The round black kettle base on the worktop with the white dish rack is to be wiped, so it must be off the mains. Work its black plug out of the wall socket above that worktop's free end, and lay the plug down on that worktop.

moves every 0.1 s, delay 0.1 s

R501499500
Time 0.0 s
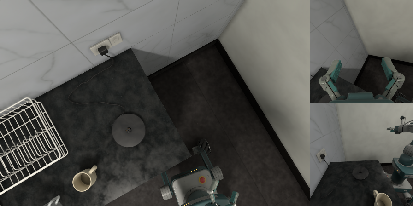C583 R556673206545523586581529449070

B501498504
B503493514
B505485528
B508478542
B511472553
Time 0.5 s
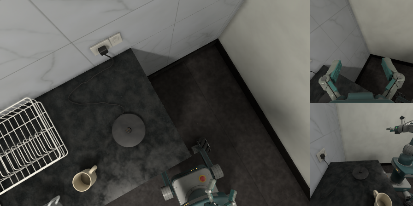C583 R554673208540523589584529454070

B513468562
B514466568
B515465571
B516465572
B516466570
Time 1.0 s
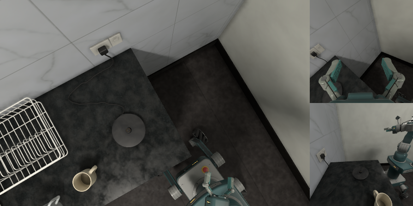C583 R550673216517523596593530477070

B514468565
B512472557
B509477547
B507482535
B504489522
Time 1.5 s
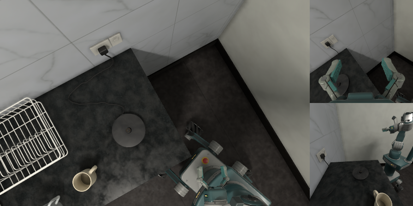C583 R545673222495524597595530497070

hold
hold
hold
hold
hold
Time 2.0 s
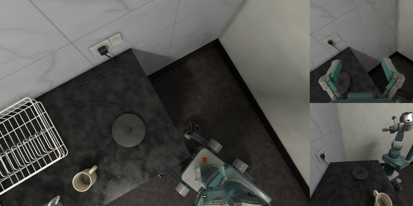C583 R543673221493523597596529500070

hold
hold
hold
hold
R494502508501501497486
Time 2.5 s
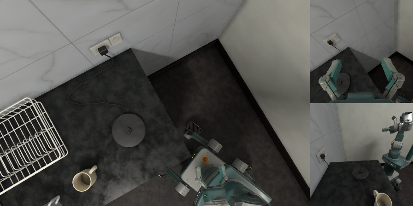C583 R544673222493523597596529500070

R485506517501502494500
R477511527501502492500
R471514534501501491500
R468514536501500491500
R467514536501499493500
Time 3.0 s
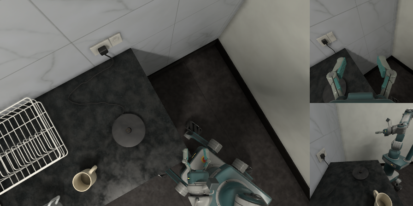C583 R532679234499522597599517498056

R467515536500497494500
R467515536500495495500
R467514537499495496500
R468514536499494496500
R468514536499493497500
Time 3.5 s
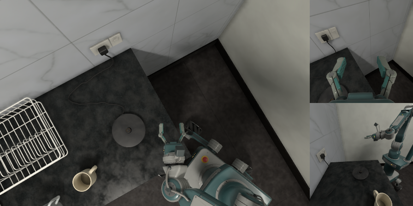C583 R514687254495524597600506504056

R467514536499493498500
R467514536499493498500
R468514535499493499500
R468514535499492499500
R467514536499492499500
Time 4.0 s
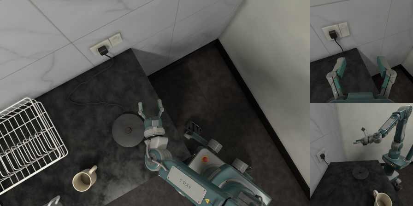C583 R495696274484526595599502516056

R468514536499492499500
R467514536500491500500
R467513535500491500500
R468513535500491500500
R468513535501491500500
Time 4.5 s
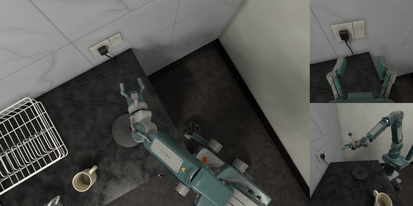C583 R476705294471528591595501530056

R468513534501491500500
R471511531501492500500
R475509527501493501500
R479507521501494501500
R484505516502495500500
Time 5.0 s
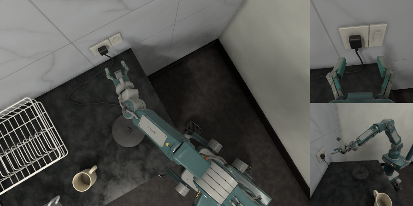C583 R460713311458528587590501543056

R490501511502496500500
R494500506
R498499502
R500498500
hold
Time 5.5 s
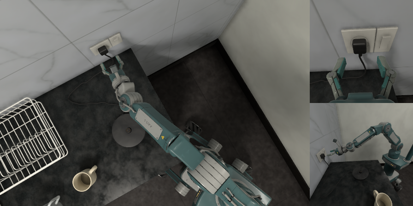C583 R456715316454526585588500547056

hold
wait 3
R502497499
hold
hold
hold
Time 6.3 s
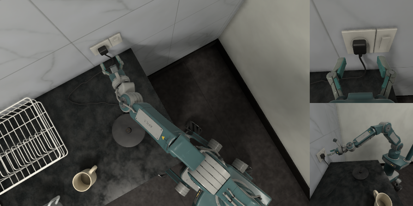C583 R456714316454526585588500547056

R497502506
R492506513
R489509518
R488508520
R490507519
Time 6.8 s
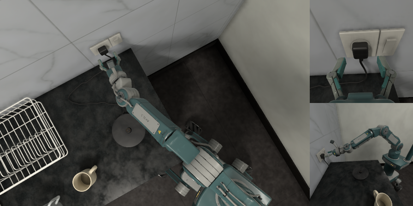C583 R452718322455526585588500547056

R492505516500499501493
R495502512
R497500508
R499498504501500500500
hold
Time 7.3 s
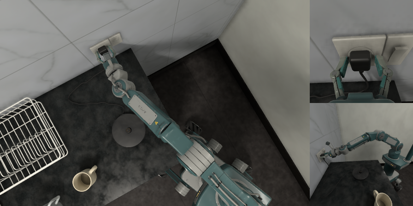C583 R448720329454526585588500548049

R501498499
R501498499500500500460
R501498499500500500460
R501498499500500500460
R502499500500500500464
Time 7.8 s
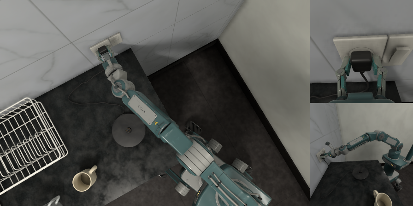C583 R447720329454526585588500548035

hold
hold
R503499499
R504499497
R505499494
R507499491
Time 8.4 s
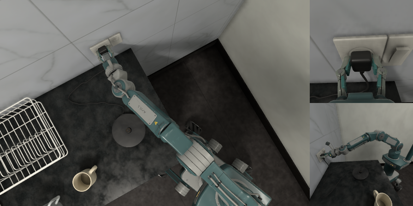C583 R447720329453526585588500548035

R508499488
R509499487
R508499487499501500500
R508499487
R509498486
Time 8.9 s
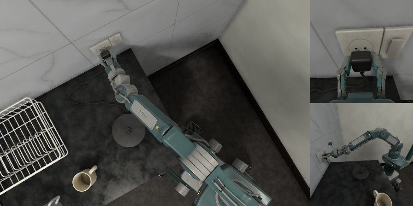C583 R450721324454526585588500548035

R509498486
R506498491
hold
hold
hold
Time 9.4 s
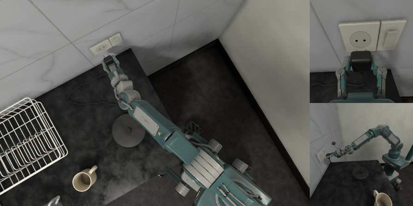C583 R453720319454526585588500548035

R502503497496504505500
R503507494491509511500
R504511491487514515500
R505513490484516518500
R505515490483517519500
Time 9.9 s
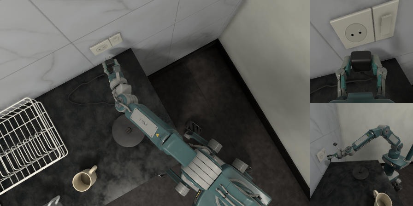C583 R454724316463532587592522532035

R504515489483517519500
R504514489483517519500
R505514490483517520500
R504514490483517520500
R504514489483517519500
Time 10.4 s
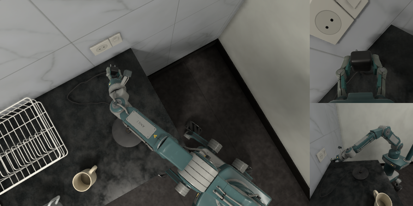C583 R457734310476549584580559489035

R505513489483517519500
R505514490483517520500
R504514490483517520500
R505514490483517519500
R506514489483517519500
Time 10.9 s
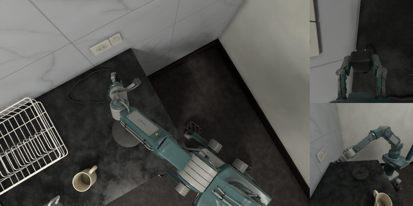C583 R458742304481566572544572446035

R508516490484516519500
R513517492488511514500
R517517495493506507500
R516513498496503503500
R512509499498502502500
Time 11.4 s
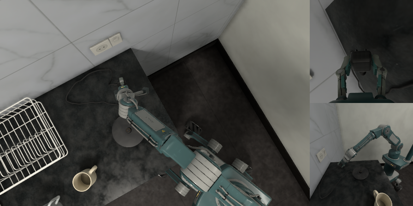C583 R465752300478576561512564424035

R508505499499501501500
R505503499
R503501500
hold
hold
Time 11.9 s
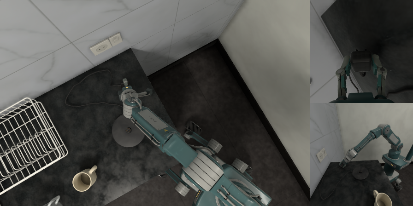C583 R467755299478576560510564423035

hold
hold
R501499500500500500510
hold
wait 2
R501498499500500500511
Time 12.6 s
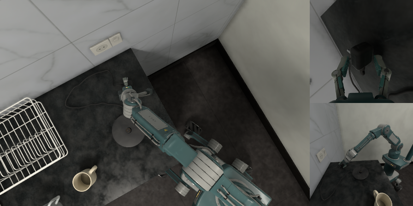C583 R467755300478576560510564423045

R501497499
R502495499500500501512
R503491495
R505484491500500500508
R507471484
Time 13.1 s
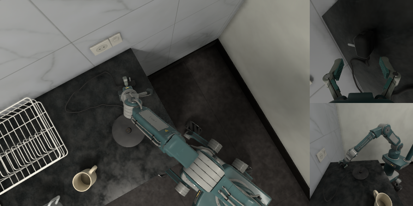C583 R468753299477576560510564423063

R508460479
R508456477
R508458479
R507467485
R505479491
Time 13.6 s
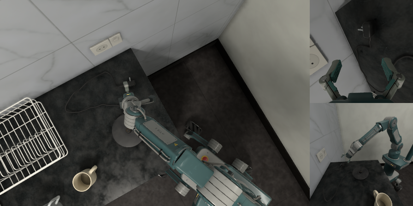C583 R471734288477576561510564424070

R502490496
hold
hold
hold
hold
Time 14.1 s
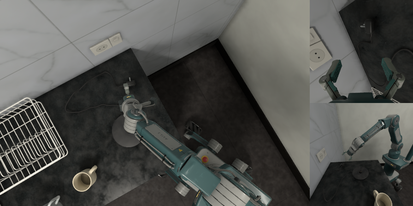C583 R472729286477577560510563423070

hold
hold
hold
hold
hold
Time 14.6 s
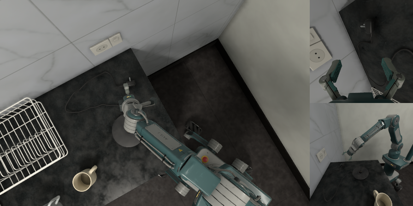C583 R472729286477576560510563423070

done
